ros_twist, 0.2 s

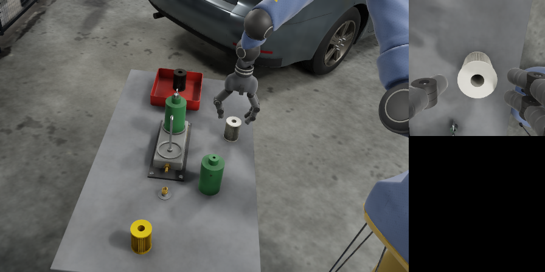R 318 -679 108, 0 -1 -100, -90 43 0, 72, tips 0 -48 176, 15 47 178, -15 47 178. Base. Camera 926 240 928, -36 -67 -65, -91 39 10

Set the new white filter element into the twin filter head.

twist: {linear: {x: -0.009, y: 0.007, z: -0.116}, angular: {x: 0.00, y: 0.00, z: 0.00}}
gripper: {position: 0.072}
thumb: {thumb_x: 0.000, thumb_y: 0.000, thumb_z: 0.000}
index: {index_x: 0.000, index_y: 0.000, index_z: 0.000}
middle: {middle_x: 0.000, middle_y: 0.000, middle_z: 0.000}
cmd_vel: {linear: {x: 0.000, y: 0.000}, angular: {z: 0.00}}
